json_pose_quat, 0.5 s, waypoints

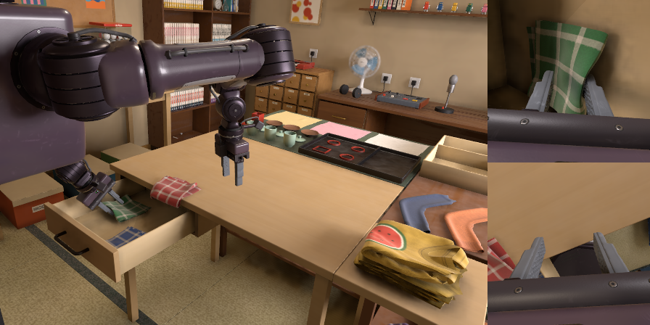R 534 -150 892, 8 -3 -100, -34 -94 0, 59. L 388 227 703, 58 -9 -81, -82 0 -58, 36. Base. Camera -202 -709 1332, 75 53 -39, 60 -80 6
{"right": {"position": [0.534, -0.150, 0.892], "rotation": [0.008, 0.984, -0.173, 0.042], "gripper": 0.059}, "left": {"position": [0.388, 0.227, 0.703], "rotation": [0.183, -0.662, 0.684, -0.246], "gripper": 0.036}, "base": [0.000, 0.000, 0.000]}

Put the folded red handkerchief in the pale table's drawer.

{"left": {"position": [0.364, 0.228, 0.704], "rotation": [0.123, -0.682, 0.697, -0.186]}}
